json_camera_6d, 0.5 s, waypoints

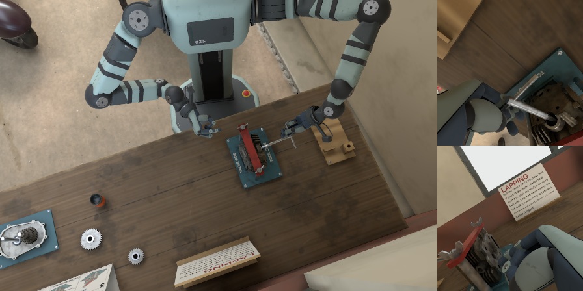R -1 -57 1315, 98 20 9, -16 94 -29, 0, tips 17 37 67, 15 40 104, 5 37 62, -8 34 55. L 218 -40 1273, -90 38 20, -21 3 -98, 0, tips 12 -51 97, 19 -36 103, 4 -25 95, -9 -37 47. Base. Camera 1335, -2 -31 -95
{"right": {"position": [-0.001, -0.057, 1.315], "rotation": [0.142, -0.264, -0.954, -0.163, 0.944, -0.286], "gripper": 0.000, "thumb": [0.017, 0.037, 0.067], "index": [0.015, 0.040, 0.104], "middle": [0.005, 0.037, 0.062], "ring": [-0.008, 0.034, 0.055]}, "left": {"position": [0.218, -0.040, 1.273], "rotation": [0.378, 0.924, -0.055, -0.209, 0.028, -0.978], "gripper": 0.000, "thumb": [0.012, -0.051, 0.097], "index": [0.019, -0.036, 0.103], "middle": [0.004, -0.025, 0.095], "ring": [-0.009, -0.037, 0.047]}, "base": [0.000, 0.000, 0.000]}

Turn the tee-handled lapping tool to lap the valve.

{"right": {"position": [0.001, -0.056, 1.315], "rotation": [0.143, -0.264, -0.954, -0.162, 0.945, -0.286], "gripper": 0.000, "thumb": [0.018, 0.037, 0.068], "index": [0.015, 0.040, 0.104], "middle": [0.005, 0.037, 0.062], "ring": [-0.008, 0.034, 0.055]}, "left": {"position": [0.224, -0.032, 1.261], "rotation": [0.343, 0.351, 0.871, 0.269, 0.852, -0.449], "gripper": 0.000, "thumb": [0.019, -0.072, 0.080], "index": [0.014, -0.021, 0.093], "middle": [0.003, -0.023, 0.094], "ring": [-0.009, -0.036, 0.047]}, "base": [0.000, 0.000, -0.001]}
